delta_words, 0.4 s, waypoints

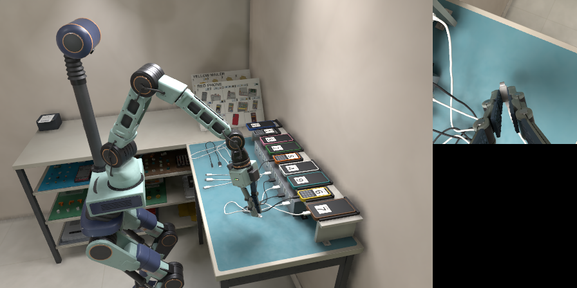R 116 768 857, 26 94 -22, -64 -1 -77, 12. Base. Camera 871, -2 49 87, 100 4 0

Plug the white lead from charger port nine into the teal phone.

R right 43 up 14 away 59 ccw 27 close 12 B500500500
